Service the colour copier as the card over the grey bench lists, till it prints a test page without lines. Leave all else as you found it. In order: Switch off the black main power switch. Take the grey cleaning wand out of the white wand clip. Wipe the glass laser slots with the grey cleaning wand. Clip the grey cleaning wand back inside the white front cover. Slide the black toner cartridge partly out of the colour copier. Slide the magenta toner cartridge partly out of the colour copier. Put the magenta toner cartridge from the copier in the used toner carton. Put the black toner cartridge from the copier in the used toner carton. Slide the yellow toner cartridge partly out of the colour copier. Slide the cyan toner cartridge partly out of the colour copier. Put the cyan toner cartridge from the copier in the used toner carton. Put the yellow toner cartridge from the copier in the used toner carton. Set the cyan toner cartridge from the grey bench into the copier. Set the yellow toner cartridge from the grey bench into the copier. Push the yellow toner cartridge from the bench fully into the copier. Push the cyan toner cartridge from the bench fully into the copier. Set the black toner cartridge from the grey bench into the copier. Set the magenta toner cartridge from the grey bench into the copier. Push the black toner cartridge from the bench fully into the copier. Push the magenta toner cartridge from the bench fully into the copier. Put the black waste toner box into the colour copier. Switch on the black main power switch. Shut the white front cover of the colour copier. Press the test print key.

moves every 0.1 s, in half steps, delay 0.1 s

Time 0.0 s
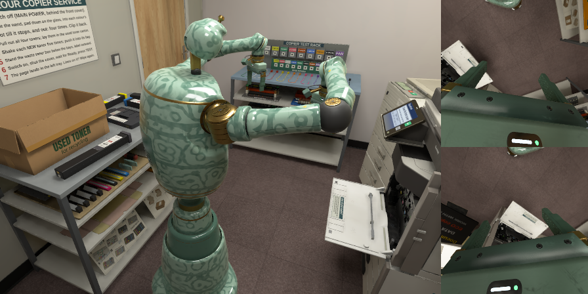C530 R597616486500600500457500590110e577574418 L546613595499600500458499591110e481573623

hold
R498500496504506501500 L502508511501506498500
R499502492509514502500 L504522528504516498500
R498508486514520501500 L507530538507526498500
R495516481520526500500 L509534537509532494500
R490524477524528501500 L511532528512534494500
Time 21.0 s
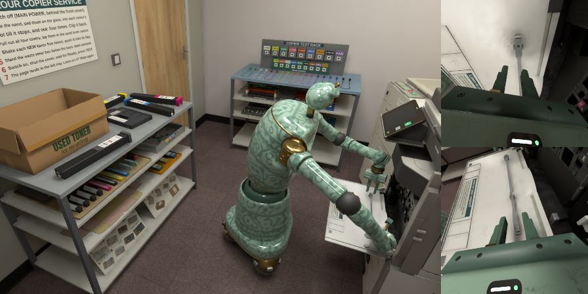C530 R696766496534553578592501460032e627684455 L723763565490597480577495436028e692712639

L503508480488470516500
L503508480485472516500
L502506484488478513500
L503502490492484507500
L501500496498492503500
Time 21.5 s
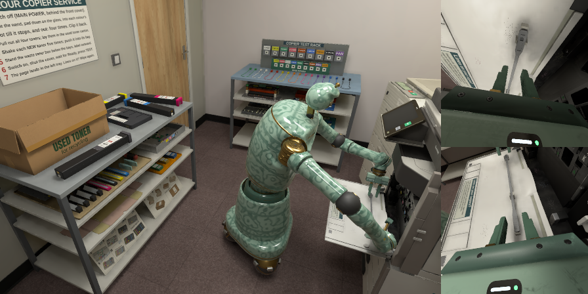C530 R696766496534553578592501460032e627684455 L724766560483592466591501458028e691714637

L498500499499498502500
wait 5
L499498502
hold
hold
R499508504 L497508498
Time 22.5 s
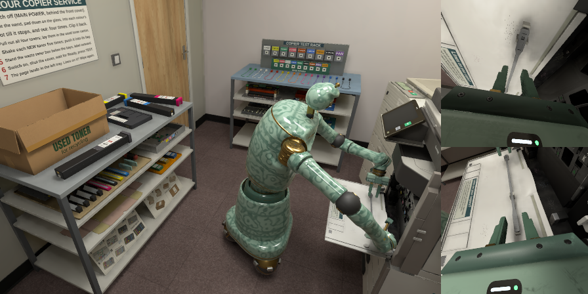C530 R696766496534553578592501460032e627684455 L724766559483592464591501460028e690715637

R501518508 L496520495
R503524512e499530512 L496530492
R503526512e496536512 L496532492
R501524508e499530512 L496526495501500498500
R500518507e500520510 L496518495
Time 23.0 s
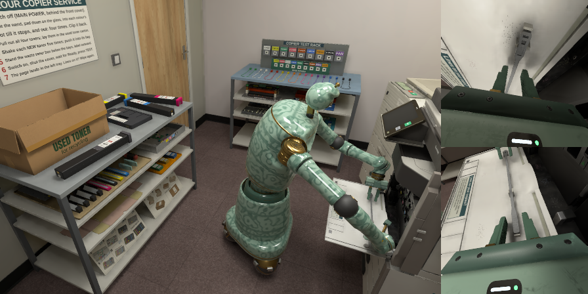C530 R696772498534553578592501460032e627690458 L723773558483592464591501459028e689717635

Re499510504 L497508498
R499500502
hold
hold
R500498500500500500468 L500500500500500500472
hold
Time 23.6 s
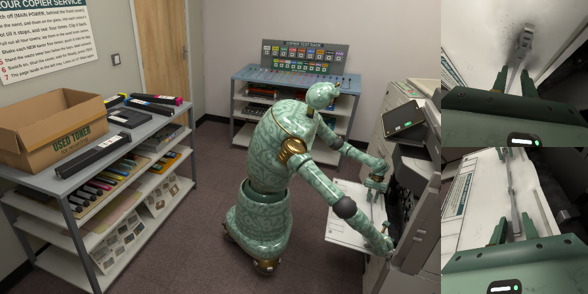C530 R697774499534553578592501460032e627693459 L723774557483592465591501459028e688718634

L500498500
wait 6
L502496501
hold
hold
hold
R496496502496500489500 L499494502496500489500
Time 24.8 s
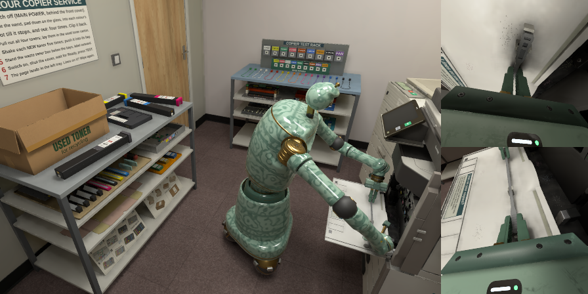C530 R697774499534553578592501460012e627693459 L723775557483592465591501459007e688717633

R494494501492500481500 L496492502490500480500
R500492500493500482500 L500490500492498481500
R505492496495500486500 L507490498494500488500
R498494499 L501492498496500495500
R493494502 L495492504
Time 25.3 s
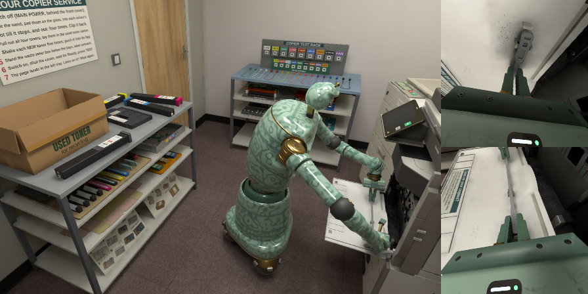C530 R697772499540552575591487460012e623692456 L723773557494592460591488459007e685719638

R497494500 L499492502
R505494496 L507494498
R501494498502500507500 L504494498501500506500
R494492501506500512500 L496490502503500512500
R494488501506498515500 L493488502505498514500
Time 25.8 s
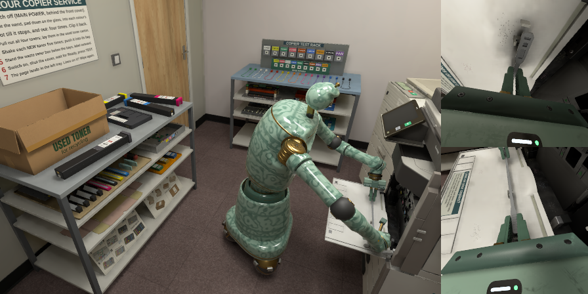C530 R697771499539552575591490459012e623691455 L723772557492592461591491459007e686719638

R498486499506498515500 L497488500505498514500
R499488502504500511500 L502488501504500511500
R499488502502500507500 L500488500502500507500
L499490502
R498496499502498501500
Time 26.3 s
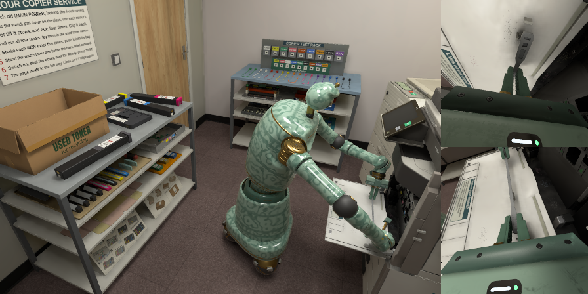C530 R697768499534553578591501459012e626689456 L723769557483592465591501459007e689716635

hold
hold
R497498500500500500500
B500505500
B499514500
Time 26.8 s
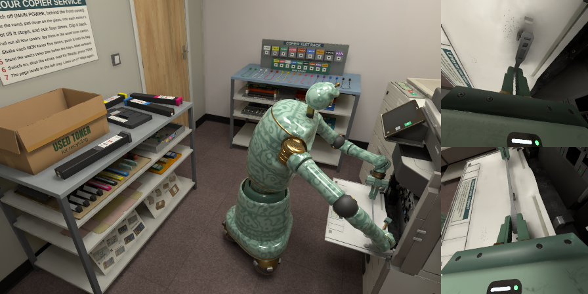C530 R697768499534552578591501460012e626689456 L723769557483592465591501459007e690715635

B499525500
B499534500
B498542499
B497550499
B497557499
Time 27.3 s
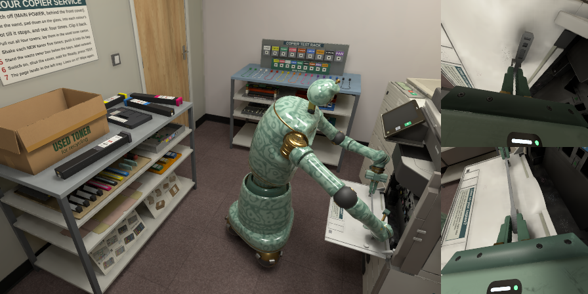C530 R703768515534552578591501459012e631689470 L729769573483592465591501459007e695715648

R499498502 B497562499
B497564499
B497566499
B497567499
B497566500
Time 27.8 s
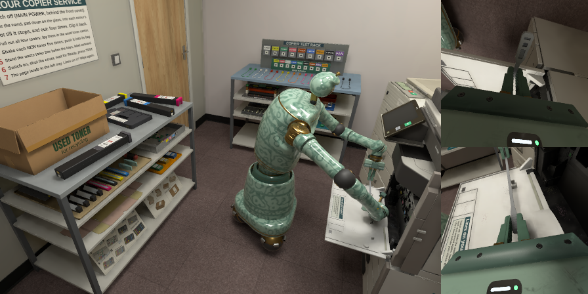C530 R715768547534552578591501459012e643689501 L742769605483592465591501458007e708715680

B497564500
L500498500 B497560499
B497554499
B498548499
B498539500
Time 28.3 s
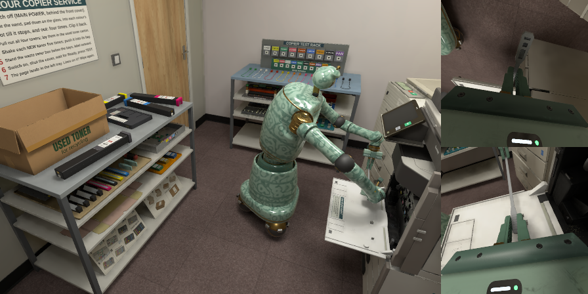C530 R727768578534553578591501459012e655689533 L754769636483592465591501458007e720716711

B499531500
B499521500
B499511500
hold
hold
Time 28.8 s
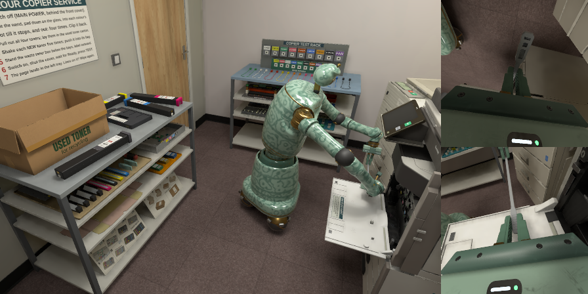C530 R732768589535553578591501459012e660689547 L759769647483592465591501458007e726716725

hold
hold
hold
R500498500500500500500 L500498500500500500521
hold
R499498502
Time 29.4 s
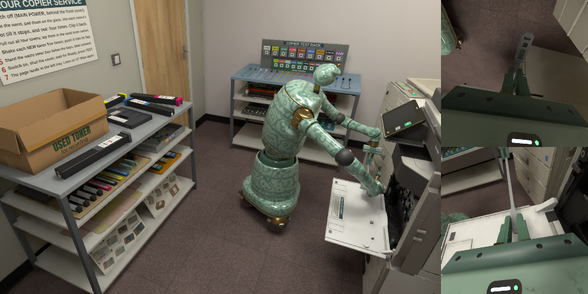C530 R732768589535552578591501459012e660689547 L759769647483592466591501458019e726715725

R499498502
hold
hold
L497484500
L497456500
R499496502 L486442502504506495500
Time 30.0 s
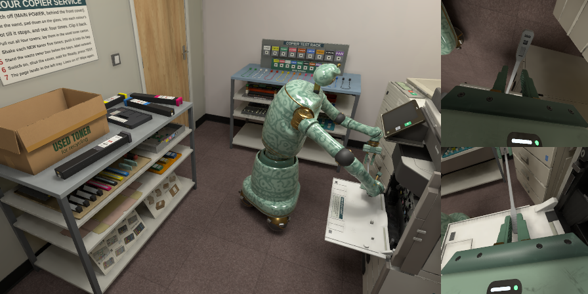C530 R732768589534553578591501459012e660689547 L758767647483592465591501458028e726715725

R497490500 L468450503508518489500
R477488497493506502500 L453466502512526484500
R440488497485518506500 L450478502513528482500
R410486502481526508500 L452484501513528482500
R399486511484528508500 L454486501511528483500
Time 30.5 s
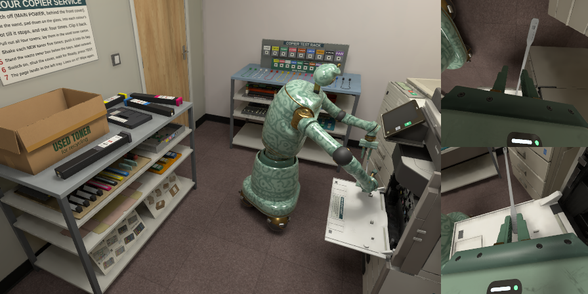C530 R723766588540560570587500450012e654683541 L748756647490597477581495441028e729711728

R397490520488528506500 L458486499511528483500
R397492523489528504500 L461486498512528481500
R399492521492528501500 L464486498512530481500
R399492517494530501500 L470488497509530482500
R404492505498534499500e378526495 L474488495507528480500
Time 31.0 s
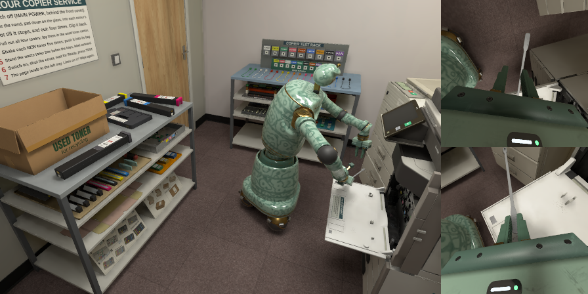C530 R695763593554568549569497428012e631675531 L738753647503599488560489421028e730709726

R410492492501536496500 L474486495507528480500
R421492475501536496500 L478486493507528480500
R432492464502536494500 L480488493507528480500
R438492456502538494500 L483490492506528479500
R443492446502538494500 L486488489505528481500
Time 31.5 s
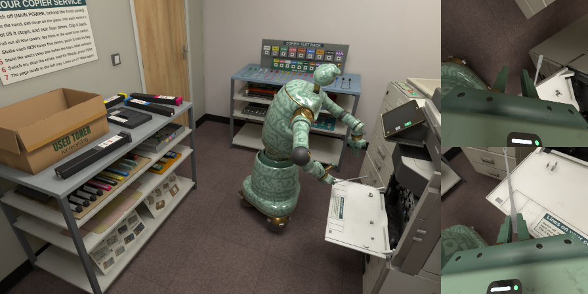C530 R673761587570566527540495409012e599678532 L732750645519598491534485407028e732708721

R449492441503536492500 L488488489505528481500e496506485
R454492435503536492500 L491488488503528480500
R456492429503536492500 L491490488501528478500
R460492424503536492500 L492490487501528478500
R462492418502536494500 L495490486501530478500
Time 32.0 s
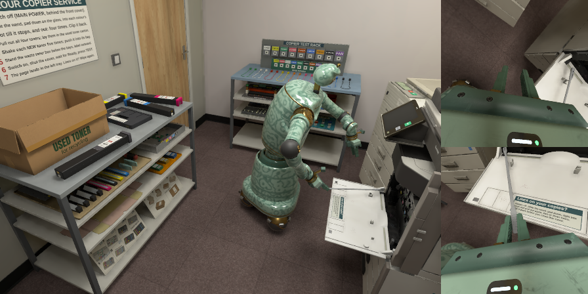C530 R660759569579561503506496400012e585670536 L729747642535593486505484401028e731709718

R463492414502538494500 L499488484499530479500
R464490412502538491500 L499490484499528479500
R466490409500536493500e479482511 L499492484499528479500
R476492409502534494500e479486511 L499490482496528479500
R493492414502532494500 L501490483494528478500
